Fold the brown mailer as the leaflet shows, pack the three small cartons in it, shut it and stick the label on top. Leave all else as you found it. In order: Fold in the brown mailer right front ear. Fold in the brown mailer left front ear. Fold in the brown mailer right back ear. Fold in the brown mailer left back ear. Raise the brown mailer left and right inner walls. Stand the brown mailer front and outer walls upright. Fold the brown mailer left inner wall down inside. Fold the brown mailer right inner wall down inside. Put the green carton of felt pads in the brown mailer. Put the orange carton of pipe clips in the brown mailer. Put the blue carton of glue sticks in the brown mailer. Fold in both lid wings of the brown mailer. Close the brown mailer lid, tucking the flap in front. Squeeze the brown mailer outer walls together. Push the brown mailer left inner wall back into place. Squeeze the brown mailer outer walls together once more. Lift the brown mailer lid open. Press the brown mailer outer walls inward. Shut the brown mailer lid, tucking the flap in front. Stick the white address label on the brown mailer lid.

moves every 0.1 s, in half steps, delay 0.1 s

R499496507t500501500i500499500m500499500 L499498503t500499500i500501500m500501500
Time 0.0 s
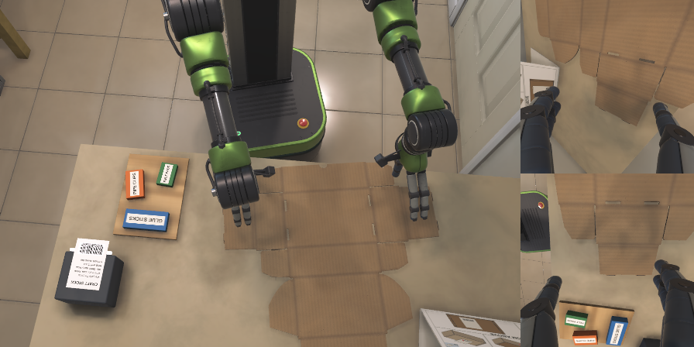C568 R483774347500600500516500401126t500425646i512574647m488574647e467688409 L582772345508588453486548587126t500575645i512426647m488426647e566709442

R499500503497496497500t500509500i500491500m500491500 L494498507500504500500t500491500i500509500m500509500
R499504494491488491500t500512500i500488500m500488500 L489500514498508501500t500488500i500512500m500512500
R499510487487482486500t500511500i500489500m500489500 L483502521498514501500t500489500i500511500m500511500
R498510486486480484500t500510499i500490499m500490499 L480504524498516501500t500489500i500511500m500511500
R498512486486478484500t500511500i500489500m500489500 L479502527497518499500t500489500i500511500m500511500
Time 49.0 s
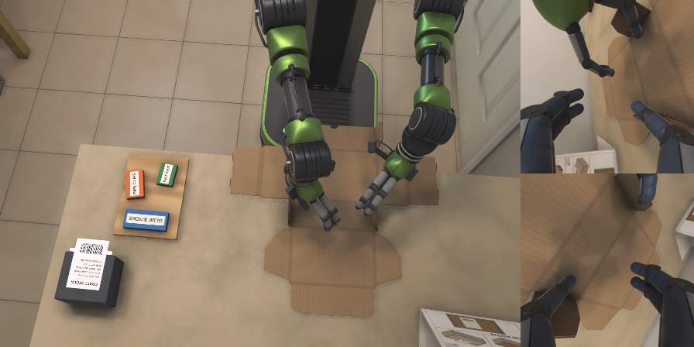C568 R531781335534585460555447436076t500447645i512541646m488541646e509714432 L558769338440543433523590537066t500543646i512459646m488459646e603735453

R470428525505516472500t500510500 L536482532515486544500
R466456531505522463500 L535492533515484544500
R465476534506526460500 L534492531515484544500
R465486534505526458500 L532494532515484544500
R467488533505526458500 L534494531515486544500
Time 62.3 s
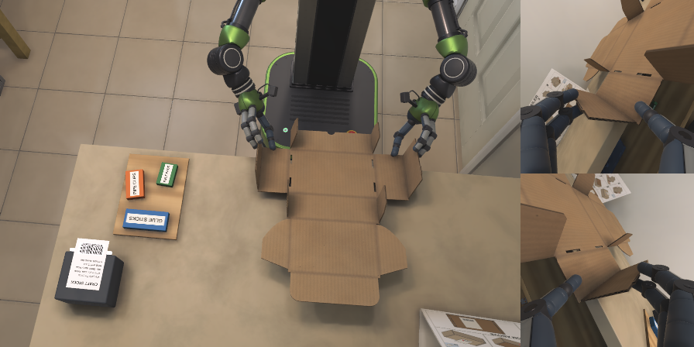C568 R499788386530512405453415475070t500456645i512549645m488537647e505739510 L590788379457512410457585531072t500547645i512453645m488463647e606738504

R481498502495514456500t500527495i500477499m500483497 L518500501500486544500t500471495i500525498m500519496
R484500503497514455500t500519496i500481499m500488498 L518502501503486545500i500517498m500511498
R485504505499514454500t500488502i500501501m500510501 L518502501505486546500t500512503i500492502m500486502
R486510504501512453500i500506502m500515502 L516506501507486545500i500484503m500479503
R486510502503512454500i500509502m500516502 L515508500507488545500i500482503m500478502
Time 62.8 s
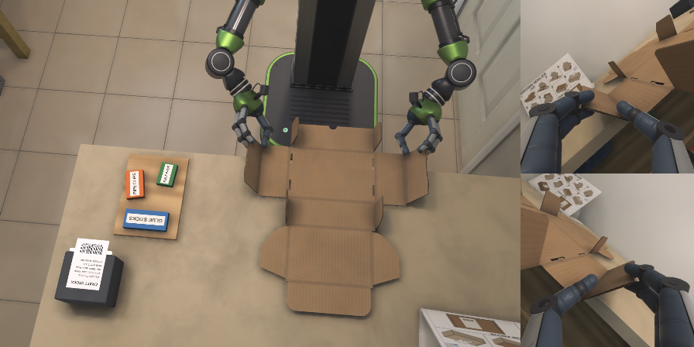C568 R494788386521500402424437484050t500468644i512535647m488535646e505740507 L595788379466500406427563526049t500532645i512466647m488466647e605739501

R487508501503512454500t500493501i500505500m500508500 L513508500509490544500i500493500m500493500
R490510502505510454500i500501500m500500499 L512508501509490544500i500500499m500501499
R495510502505508454500i500499499m500497499 L507510501512492545500i500503499m500505499
R498510505506506455500m500496500 L502510505513494543500
R498508521506504469500 L503508521510496531500m500502500
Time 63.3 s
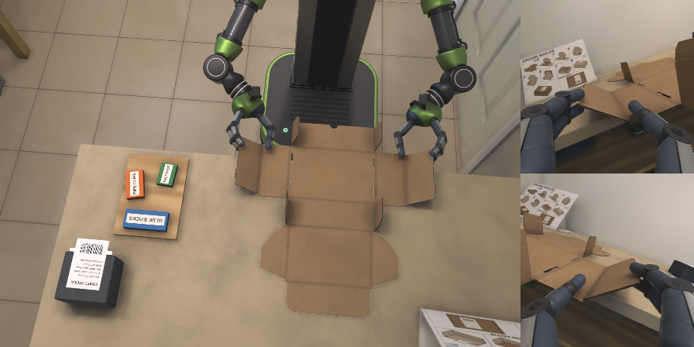C568 R492790386514498401408463488062t500461645i512539647m488540646e504740504 L597790379473498404411537525061t500539646i512461647m488461646e605739499

R498504538 L508504536
R494502555i500499500 L511502554501500506500
R495500562499500498500 L514500560497502503500i500501500
R495500546 L512500545
L507500525498502501500
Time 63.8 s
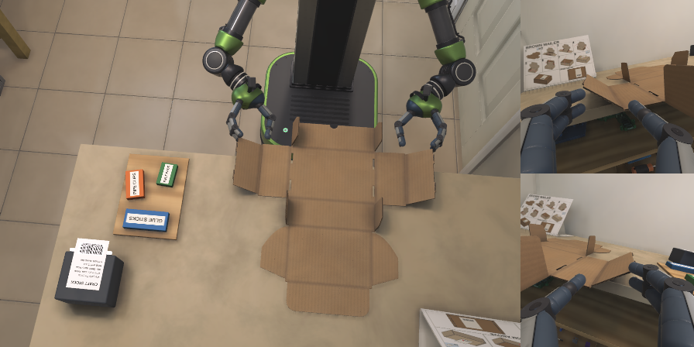C568 R491791395512499401404473488060t500461645i512538647m488538646e507739507 L599791387473498404407527525060t500539646i512462647m488462646e603739502

hold
R501500502
Ri500501500
hold
R507488501498496505500t500508500i500492500m500492500 L496504502501500497500
